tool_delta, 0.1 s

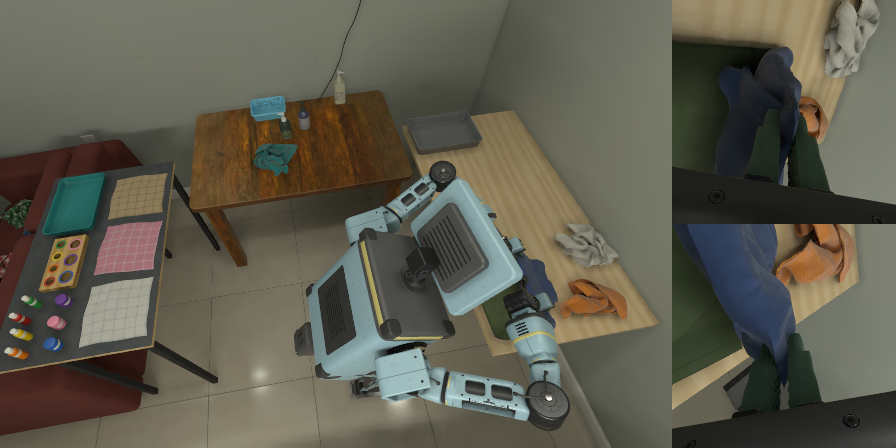R 690 1229 435, 72 68 13, 67 -73 10, 8. L 657 1229 649, 72 69 13, 68 -73 10, 8. Base. Camera 2207, -3 83 55, 100 4 0

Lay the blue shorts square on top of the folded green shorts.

R499492493499500500499 L499492493499500500498 B500500500
